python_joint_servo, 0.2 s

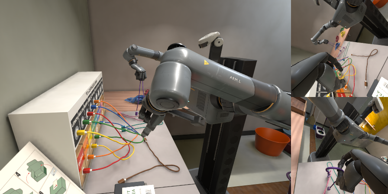R joints 93 109 -75 105 151 -111 -97, 379 -352 295, 0 1 -100, -61 79 1, 0, tips 17 38 107, 24 50 108, 6 45 65, -13 42 58. L joints 79 92 -55 82 148 -94 -98, 539 365 317, 33 -26 -91, 40 91 -12, 12, tips 16 -27 123, 25 -66 125, 6 -43 75, -13 -40 67. Torso joints 553. Base. Camera 654 765 567, -26 -91 -33, -96 27 1
right.servo_j([1.621, 1.894, -1.300, 1.839, 2.637, -1.931, -1.697])
right.gripper.move(0.000)
right.move_thumb(0.017, 0.038, 0.107)
right.move_index(0.024, 0.050, 0.108)
right.move_middle(0.006, 0.045, 0.065)
right.move_ring(-0.013, 0.042, 0.058)
left.servo_j([1.372, 1.603, -0.955, 1.431, 2.583, -1.645, -1.709])
left.gripper.move(0.012)
left.move_thumb(0.016, -0.027, 0.123)
left.move_index(0.025, -0.066, 0.125)
left.move_middle(0.006, -0.043, 0.075)
left.move_ring(-0.013, -0.040, 0.067)
torso.move(0.553)
base.move(0.000, 0.000, 0.000)

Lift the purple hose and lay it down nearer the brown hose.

right.servo_j([1.634, 1.961, -1.282, 1.787, 2.669, -1.906, -1.655])
right.move_thumb(0.018, 0.041, 0.105)
right.move_index(0.023, 0.046, 0.106)
left.servo_j([1.373, 1.604, -0.955, 1.434, 2.583, -1.645, -1.708])
left.move_index(0.025, -0.067, 0.125)
